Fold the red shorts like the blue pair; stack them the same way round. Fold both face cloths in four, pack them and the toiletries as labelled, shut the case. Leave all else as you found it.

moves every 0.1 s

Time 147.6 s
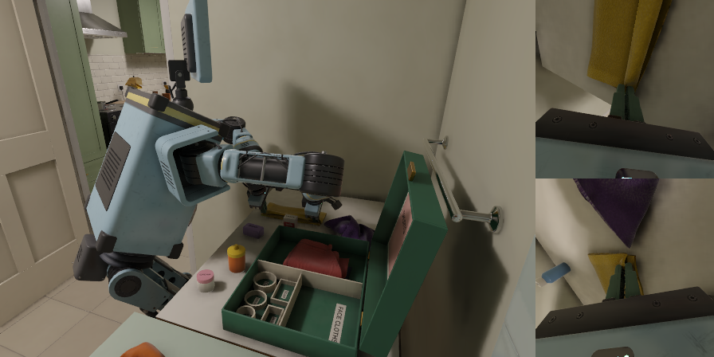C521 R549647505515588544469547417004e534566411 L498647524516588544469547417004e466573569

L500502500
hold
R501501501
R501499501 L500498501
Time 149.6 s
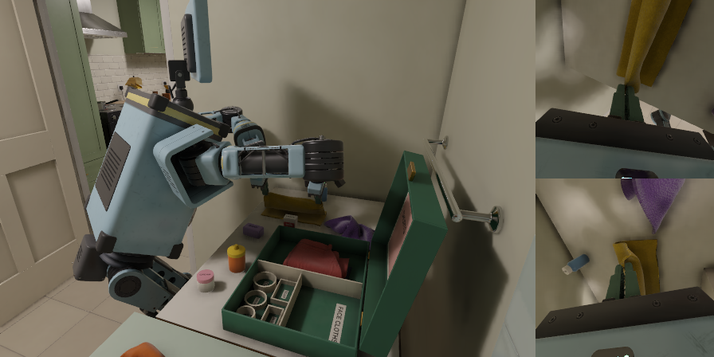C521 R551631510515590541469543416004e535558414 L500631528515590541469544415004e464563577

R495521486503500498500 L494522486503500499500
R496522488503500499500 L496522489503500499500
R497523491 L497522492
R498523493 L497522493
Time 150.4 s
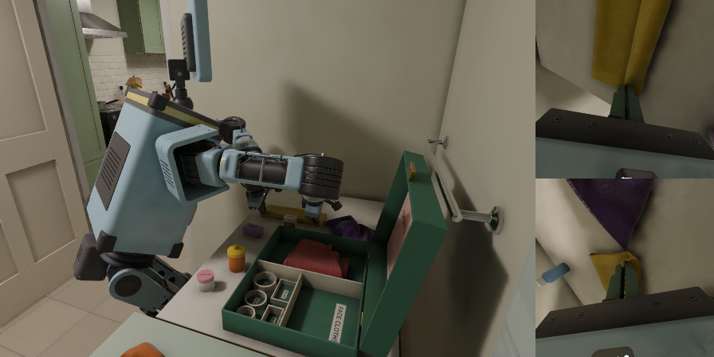C521 R549647504516588544470547417004e533567409 L498647522516588544470547417004e467573568

hold
hold
R502493502497500501500 L502491504498500501500
R503485506494500502500 L503484508495500502500
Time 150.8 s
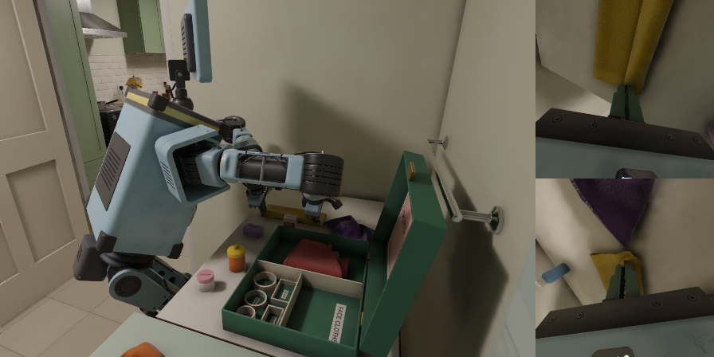C521 R549645504515590542469544416004e534565410 L498645523515589542469545416004e466573569

R504479511493500502500 L504479511493500503500
R504477512493500502500 L504477511493500503500
R505473513493500503500e506482520 L504473513493500503500
R506469514492500503500e505478524 L505469515492500503500e495491514
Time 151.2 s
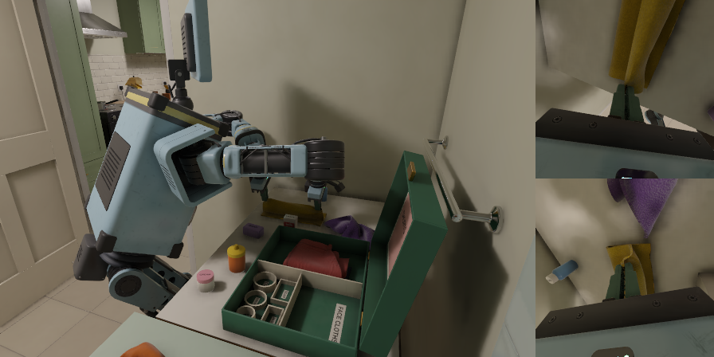C521 R551634510511594532467534412004e536559417 L500634529511594532468534412004e463568579

R507466517491500503500 L506466517491500503500e488485526
R507467518491500503500 L506467519491500503500e486482526
R508471520492500503500 L507471520492500503500e486489524
R508482519492500503500 L507481520492500503500e488496520
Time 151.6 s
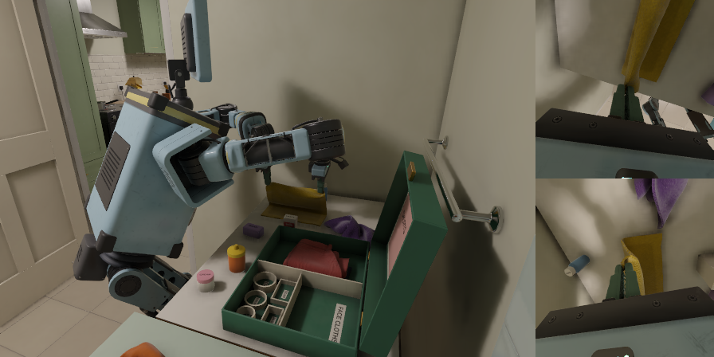C521 R554621518506598519466520408004e538550430 L503621537507598519466520408004e457562590

R509493522494500502500 L508493522494500503500
R511499524496500501500 L509499525497500501500
R509504521 L508504522498500501500
R507506516499500500500 L506506516
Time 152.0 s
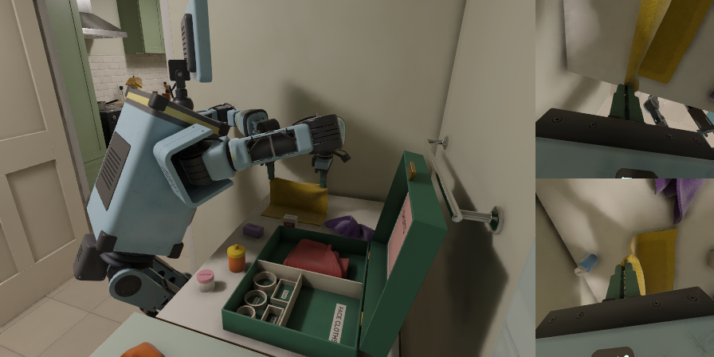C521 R558621528504599514466515407004e539550444 L506621546505599514466515407004e453563596

R503509505502500498500 L502508505503500499500
R499511495506500497500 L498510495506500498500
R496513486509500497500 L495513487508500497500
R494516482509500497500 L494516483509500497500
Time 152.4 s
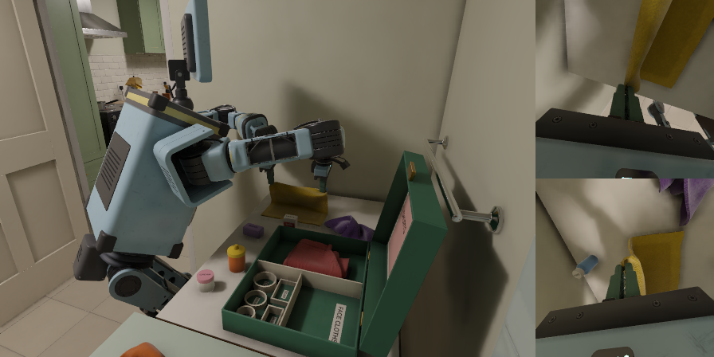C521 R557626525508597523467524409004e539552440 L505626544508597523466524409004e455564594

R492519480509500496500 L492519480509500497500
R492521479509500496500 L492521479509500497500
R492521478508501497500 L492521479509500497500
R491521478508501497500 L492521479508500497500
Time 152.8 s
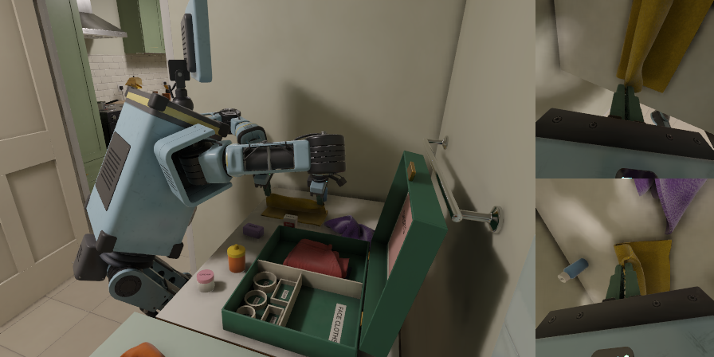C521 R554635516513593535468537413004e538558425 L502635535513592536468538413004e461566584

R491520480507500497500 L492521480506500497500
R493519482505500498500e494510479 L493520481505500498500
R494518484504500499500 L494517483505500499500
R494515486504500499500 L495515486504500499500
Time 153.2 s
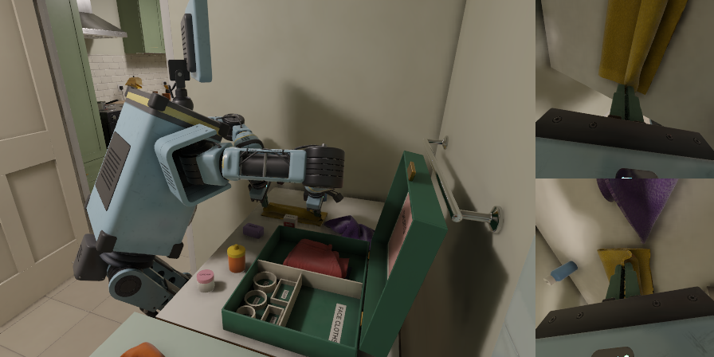C521 R551643508515589543469545416004e536563414 L499643527515589543469546417004e465571573

R495512488503500499500 L495513488502500499500
R496509490 L496510490
R497508492e496510490 L497507492
R498506494 L497506493
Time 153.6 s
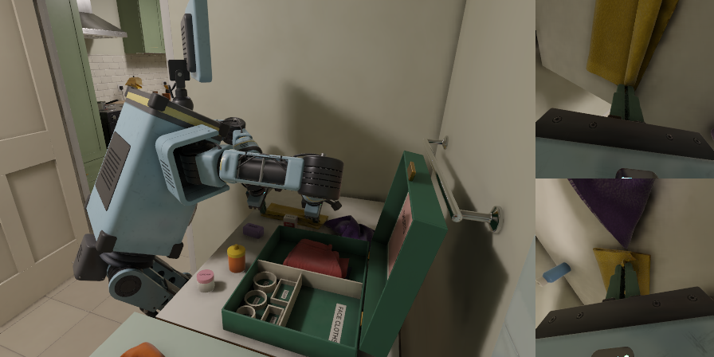C521 R549647504516588545469547417004e533567409 L497647523516588544469547417004e466574569

R499504496
hold
hold
R501495503496500501500 L501492504497500501500
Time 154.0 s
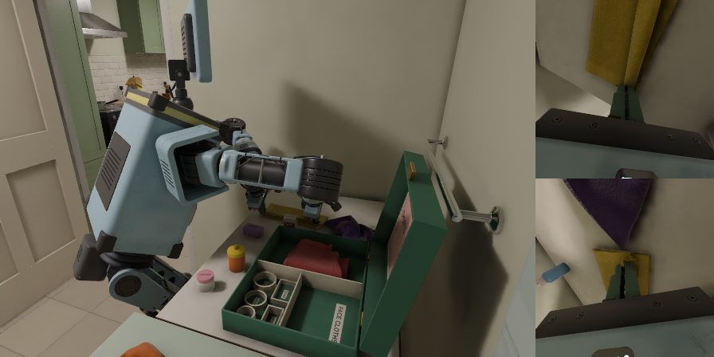C521 R549647503516588544469547417004e533568408 L497647522516589544469546417004e467575568

R502487507493500502500 L502484508494500502500
R502480511492500503500 L502480512493500503500
R502478512492500503500 L502479512493500503500
R503476512493500503500 L503476512493500503500
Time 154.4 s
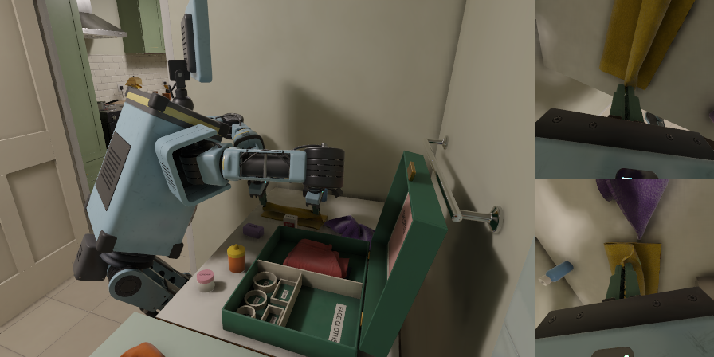C521 R550638508512593533468536412004e536563415 L498638527512593534468536413004e464571577

R504475513493500503500 L503475512493500503500
R505472514493499503500 L505472514493500503500
R506470515493500502500e503481524 L505470516493500503500
R507467517493500502500e503480526 L506467517493499503500
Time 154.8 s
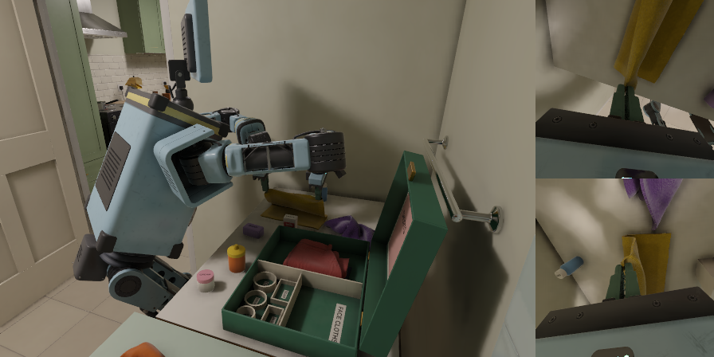C521 R552626514508597524466525409004e538556424 L500625533508597524466525409004e459565587

R508465518493500503500e502480529 L506464518493499502500
R508463518493500503500 L507463519493500502500
R508463518493500502500 L507464519493500503500
R508466518493500502500 L506466518493500503500
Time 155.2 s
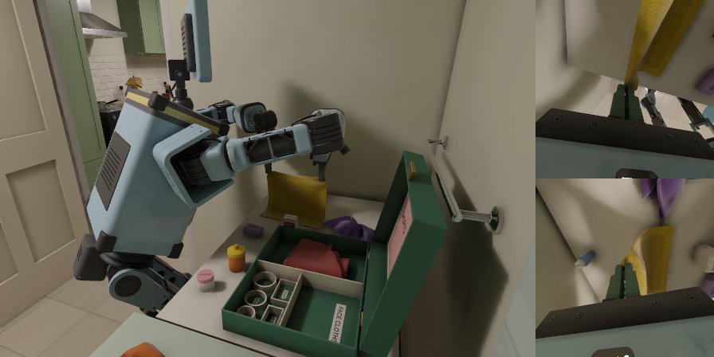C521 R555609522504599513466514407004e538548437 L503609541505599513466514407004e454559594

R507469517493500502500 L506468518494500503500
R507471517494500502500 L506471518495500502500
R508472518496500501500 L506473518496500502500
R508474518496500501500 L506474517497500502500
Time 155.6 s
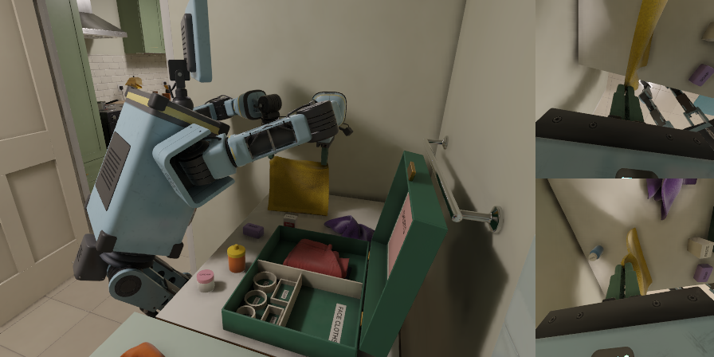C521 R558597530501600505465505406004e537542450 L506597549502600505466505406004e450555598

R507476516496500501500 L506476516497500501500e493484504
R506482512496500500500 L504481513496500501500
R504489508497500500500 L503488509496500501500
R503500503e498501508 L501499504e497494501
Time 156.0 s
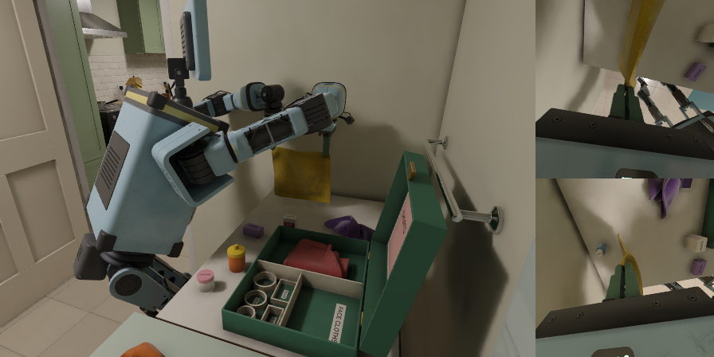C521 R559590535500600500465500406004e534539461 L508590554500600500466500406004e448551600

R502505500 L500505500
R500510498 L499510498
R499512497 L499513497
R498516494 L498515494
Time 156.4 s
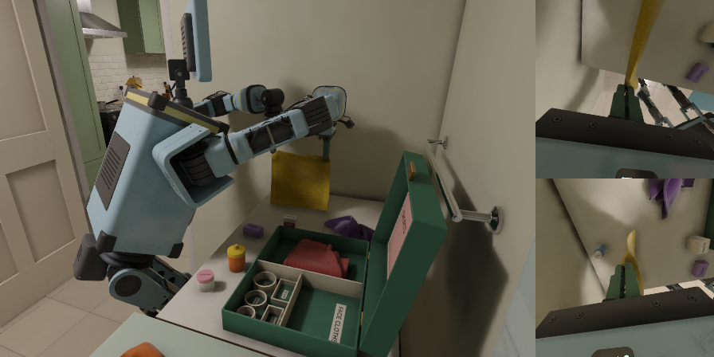C521 R559594534500600500465500406004e534540461 L508594553500600500466500406004e447551601

R497516489 L496516490
R494516483 L494516484
R492516480500500500500 L492517479
R492517478 L491518478
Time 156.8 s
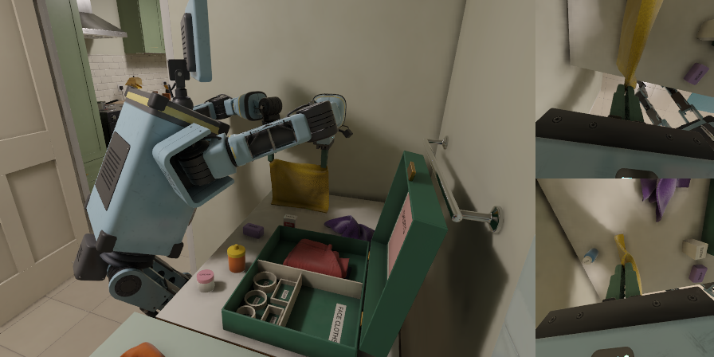C521 R557602527500600500465500406004e537543453 L505602546500600500466500406004e449554599

R492518477 L491518478
R491519477 L492518478
R491518478 L492518478
R491518478 L492518478
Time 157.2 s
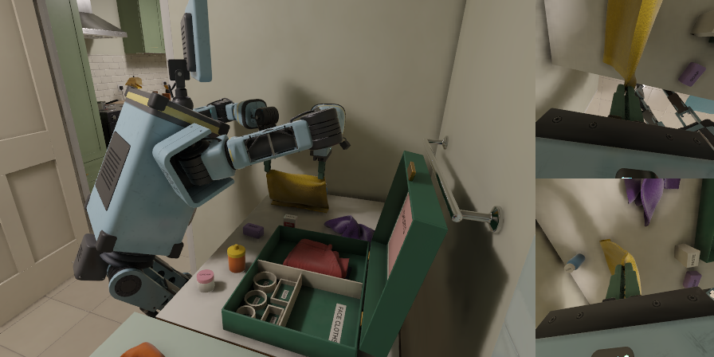C521 R553610517500600500465500406004e538545442 L501610536500600500466500406004e452557597

R491519478 L491519478
R492520478 L492519479
R493519480e499505482 L493519480
R493519482 L493519482
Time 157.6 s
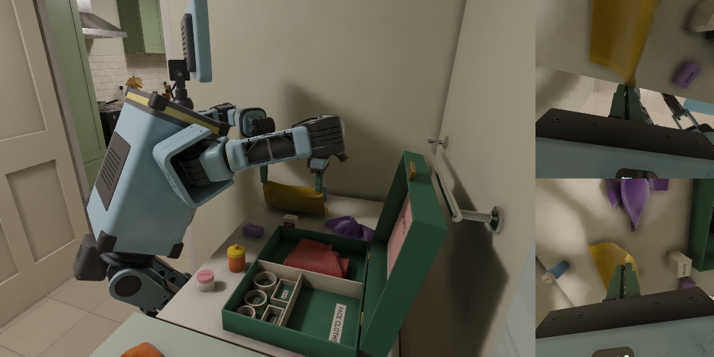C521 R550618508500600500466500406004e538548433 L498618527500600500466500406004e456562592

R494517486 L494518485
R496510492 L497510492
R499504497 L499503497
L500500500
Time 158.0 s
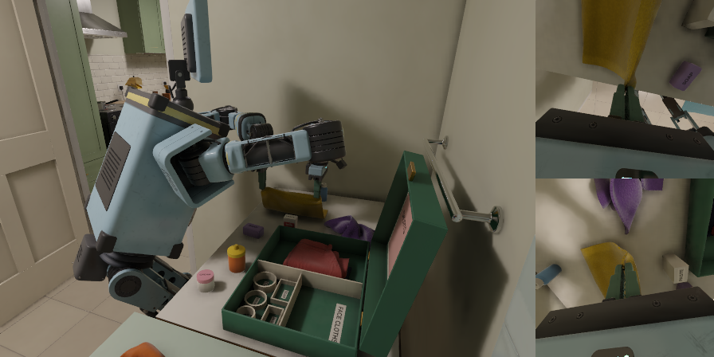C521 R548622505500600500466500406004e538550429 L497622524500600500466500406004e457564590

hold
hold
hold
R503507506498500501500 L502507506499500501500
R506514512497500501500 L505514511497500501500
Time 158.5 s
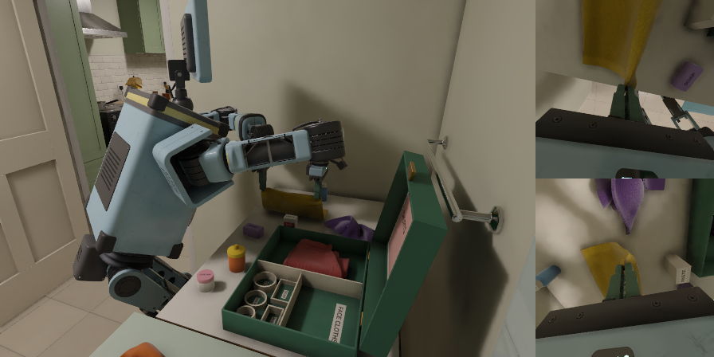C521 R549624506499600499466498406004e538551431 L497624525499600499466499406004e457565591

R508517516496500501500 L507518515496500501500
R508518516497500501500 L507518515497500502500
R509520517497500501500 L507520516497500502500
R510521518497500501500 L508521518497500501500e492511511
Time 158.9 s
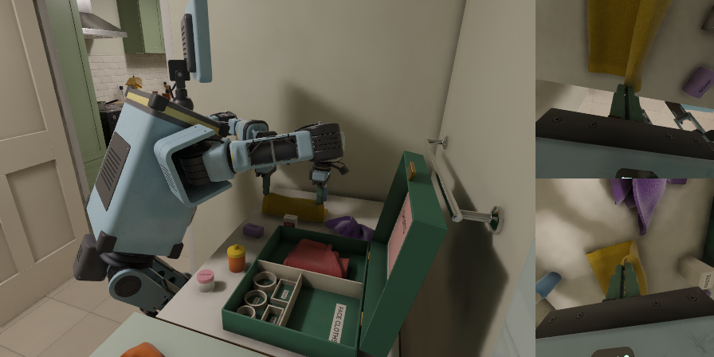C521 R553633514497600494466493406004e540555443 L501632532497600493466493406004e454571595

R509521519497500501500 L509522520497500501500
R509521518497500501500 L508521518497500501500
R508519516497500500500 L507518516498500501500
R507516514 L506516514498500500500
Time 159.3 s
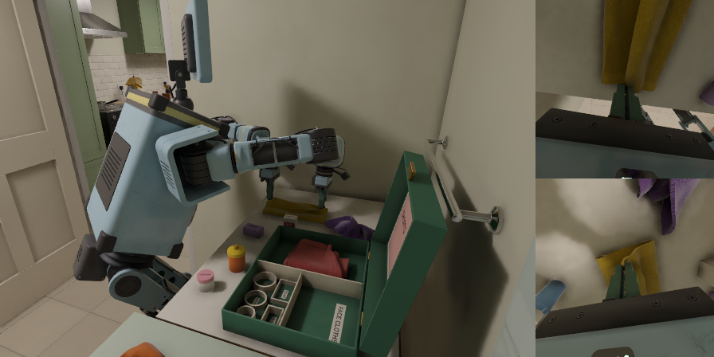C521 R556641522496599489466488407004e540561455 L504641540496599490466489407004e452576598

R506514513499500500500 L504515512498500500500
R505513512 L504513511
R505511510499500500500 L504512509499500501500
R504510508498500500500 L503509508499500501500
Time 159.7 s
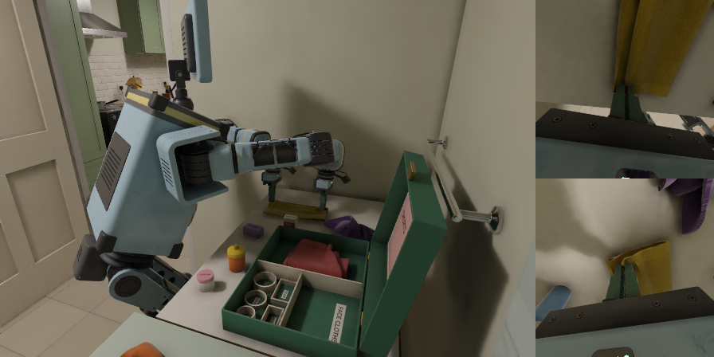C521 R558647527495599487466486407004e539565463 L506647544495599487466487407004e450580600

L501505505
R501502501
hold
hold
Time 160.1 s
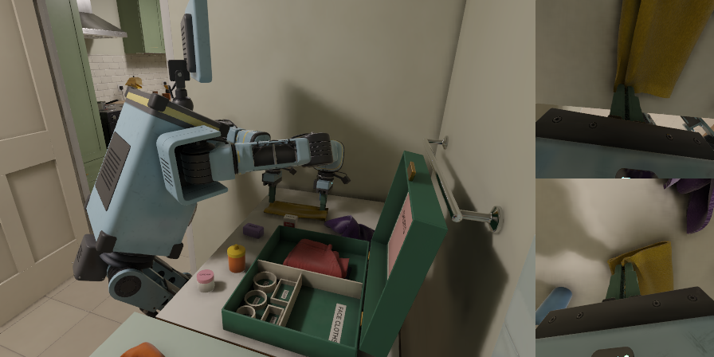C521 R558647527495599487466486407004e538567465 L506647545495599487466486407004e450581600

R498487499503500499500 L499487500502500499500
R496474498505500498500e503480483 L497473501505500498500
R496466498506500497500e502476481 L497466501506500498500
R496466498506500498500e501478481 L497467501506500499500
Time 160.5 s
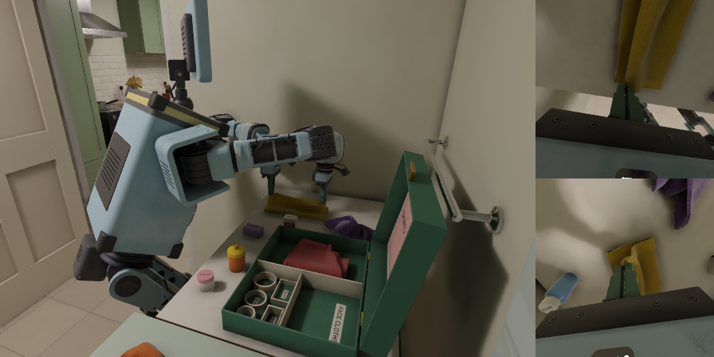C521 R557636527498600494466494406004e539560459 L505636545498600494466494406004e450574601

R498466500506500498500e501483483 L498467501505500499500
R499466501505500498500e500484486 L499466502505500498500
R501464502e498483492 L500464503e500484499
R502461504e496482499 L501462503e498477500
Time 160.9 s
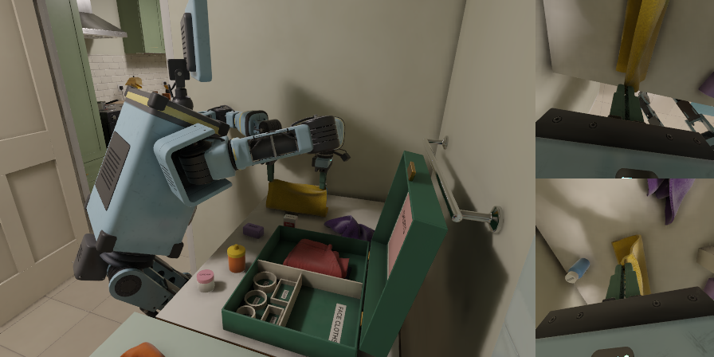C521 R557621527500600500465500406004e539552453 L505621546500600500466500406004e450565601

R502463506e495483503 L501463506
R503460508 L503459508
R504459509 L503459509
R504462510 L503461510
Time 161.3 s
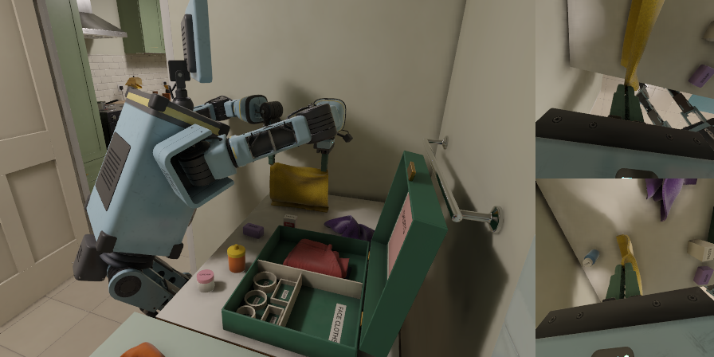C521 R558603531500600500465500406004e537545456 L506603550500600500466500406004e449555601

R505466510 L503466510
R505470510 L504470510
R505473511 L504473511
R505476512 L504476512
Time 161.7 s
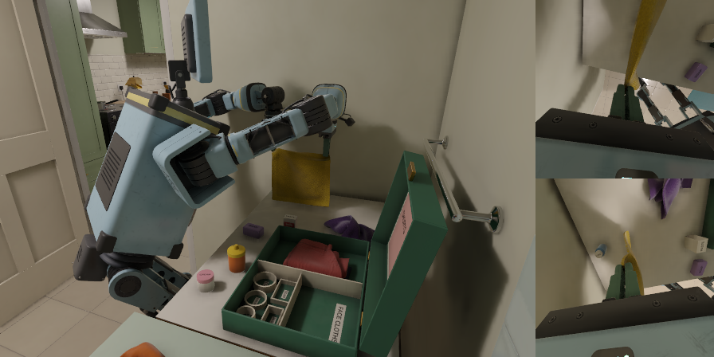C521 R560590536499600500465499406004e534540462 L508590554500600499466499406004e447549600

R506478513 L504478513
R506480512 L504481513
R505485510 L504485511
R503491507 L502490507
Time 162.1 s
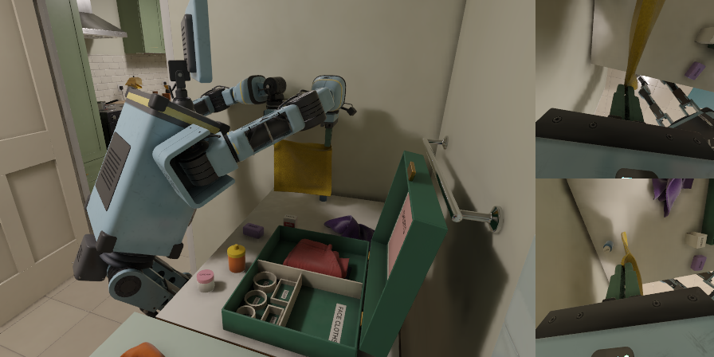C521 R561583541499600500465499406004e531538470 L510582559500600499466499406004e446545600

R502497503 L501497503
R501501499 L500502500
R500505498 L499505498
R500507496 L498507496
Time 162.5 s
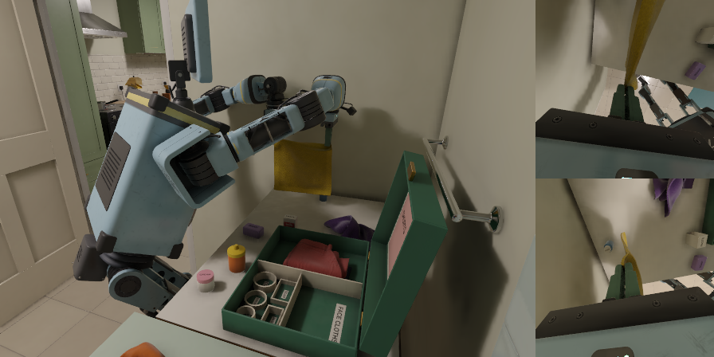C521 R561583541499600500465499406004e531538471 L510583559500600500466500406004e446545600

R498509492 L497510493
R496512488 L496513489
R494515484 L494515484
R493516481 L493516481
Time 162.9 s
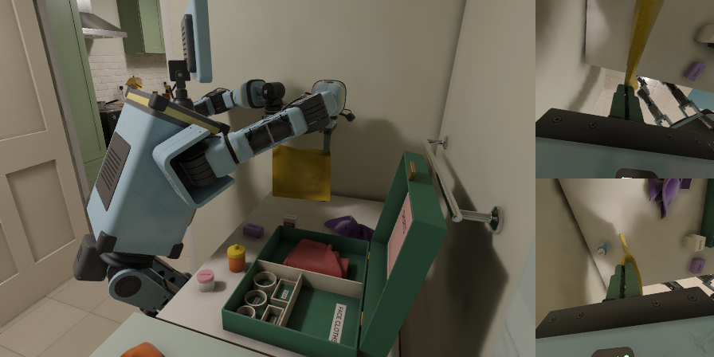C521 R559589535500600499465499406004e533539464 L508588554500600500466500406004e447547600

R493517480 L493517481
R493518481 L493517482
R493519481 L493518482
R493519480e503502475 L493518481
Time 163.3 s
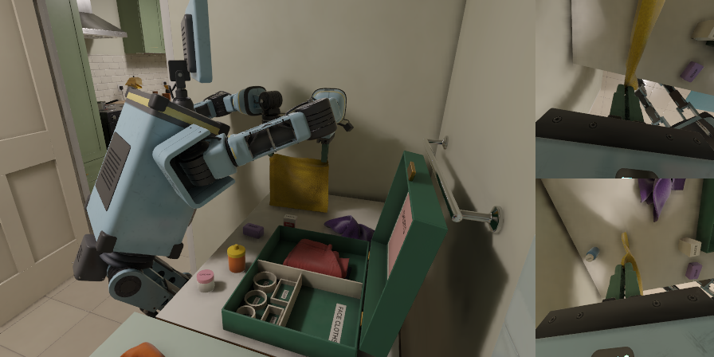C521 R557596527500600500465500406004e536541453 L505596546500600500466500406004e449550599

R492519480 L492519481
R492519480 L492519480
R491521479 L492520479
R491521478 L492521478
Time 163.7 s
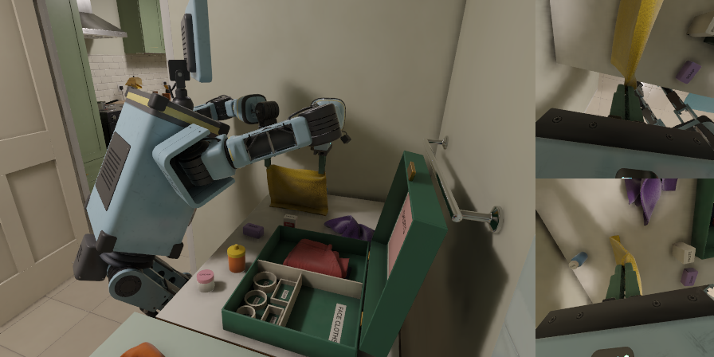C521 R553605518500600500465500406004e537543443 L502605537500600500466500406004e452554596

R491522476 L491521477
R491522476 L491521476
R491520478 L492521477e508505489
R492519479 L493519480e507505490
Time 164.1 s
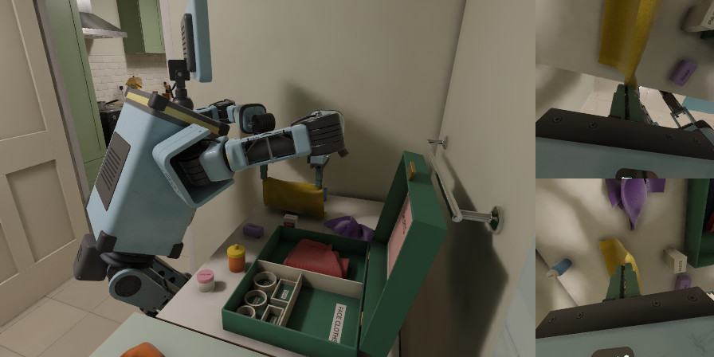C521 R550614508500600500465500406004e538547433 L498614526500600500466500406004e455558592

R493517482 L493517482
R493516484 L494516484
R494514486 L495513486
R496512488 L495511488
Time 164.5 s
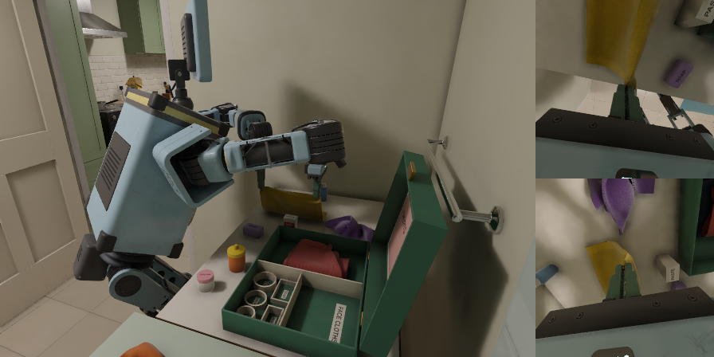C521 R547621501500600500465500406004e537550426 L495620520500600500466500406004e458561588

R498506493 L497507493
R499502498
hold
hold
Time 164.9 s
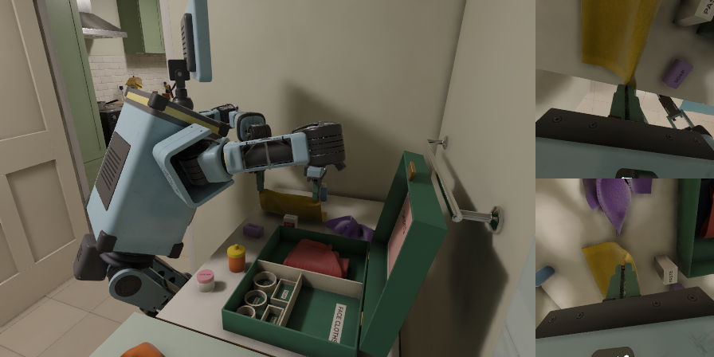C521 R547622500500600500465499406004e537551424 L495622519500600500466500406004e459562587

L500500500
R501501501 L500501501
R503507506499500501500 L503507506499500500500
R506513511498500501500 L505514511498500501500
R507517514497500501500 L507518515497500501500
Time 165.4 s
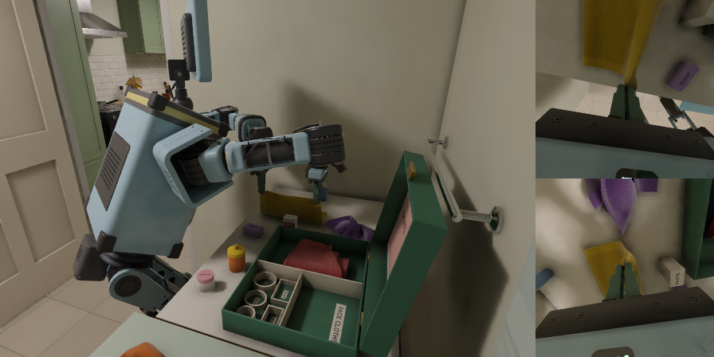C521 R548626503499600497465497406004e538552428 L496626522499600498466497406004e458564589

R508519515497500501500 L507519516497500501500
R509520517497500501500 L508520518497500501500
R509521519497500501500e504506531 L509521519496500501500
R509522520497500501500 L509521521497500501500
